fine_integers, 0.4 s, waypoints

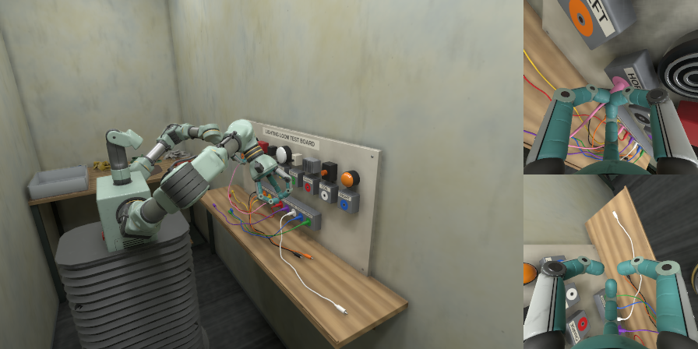R 444 -476 284, 30 -51 -81, -41 70 -59, 22, tips 0 -19 133, 16 9 133, -16 10 132. L 607 134 240, 72 -1 -70, 70 0 72, 1, tips 0 7 130, 8 -4 133, -9 -4 133. Base. Camera 4 -1182 640, 44 84 -31, 88 -48 -4
44405,-47620,28370,-7454,27433,-8907,2183,0,-1887,13283,1633,938,13265,-1624,995,13225,60711,13432,23957,17556,17406,7323,109,0,658,12986,825,-394,13312,-918,-374,13312,0,0,0

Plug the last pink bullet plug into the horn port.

44431,-47615,28369,-7454,27433,-8907,2174,0,-1879,13282,1652,960,13227,-1666,1009,13239,60697,13444,23966,17561,17412,7318,1851,0,1908,13277,1633,-975,13282,-1620,-949,13298,-27,1,3
